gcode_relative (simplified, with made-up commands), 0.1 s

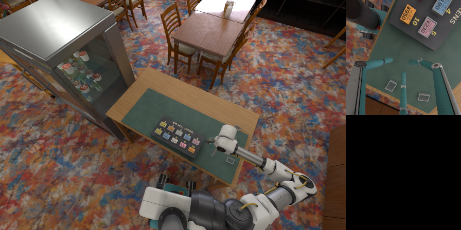R 397 -203 87, -3 2 -100, 96 -29 -3, 48, tips 0 -43 200, 21 12 200, -21 13 200. Base. Camera 48 6 1127, 47 11 -88, 23 -97 0

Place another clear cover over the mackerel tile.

G91 G1 X-2.0 Y-23.8 Z-0.6 A-0.1 B-0.4 C0.2 S48.2
